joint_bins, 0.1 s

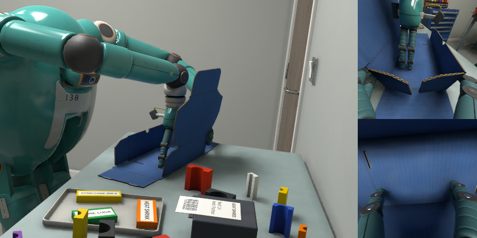R joints 94 30 -82 83 84 -78 -16, 486 5 17, 7 1 -100, 1 100 1, 126, tips 0 -75 146, 12 74 147, -12 74 146. L joints 53 67 -57 95 143 -49 3, 454 130 51, 2 -90 -43, -100 -2 0, 126, tips 0 85 138, 12 -92 135, -12 -85 139. Torso joints 474. Base. Camera 1015 -1120 393, -41 89 -21, 89 44 9

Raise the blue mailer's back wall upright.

128 128 128 128 128 128 128 237 128 128 128 128 128 127 128 128 128 128 128 129 127 128 127 128 255 128 127 128 128 128 128 128 130 128 128 128 128 128
